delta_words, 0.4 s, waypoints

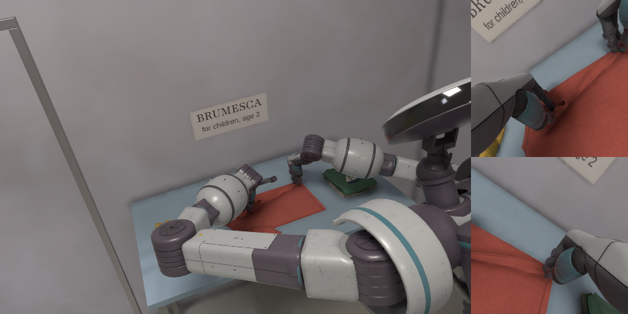R 139 997 1352, 0 100 0, -32 0 95, 0, tips 21 51 154, 31 62 155, 6 63 154. L -81 995 1203, 0 100 -1, 34 -1 -94, 0, tips 22 -49 153, 34 -65 155, 6 -60 153. Base. Camera 1030, -7 53 85, 99 13 0

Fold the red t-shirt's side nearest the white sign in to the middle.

R left 2 up 2 away 4t504534485i497476489m501490495 L left 5 up 16 away 13t504469486i495521490m501507496 B500500500
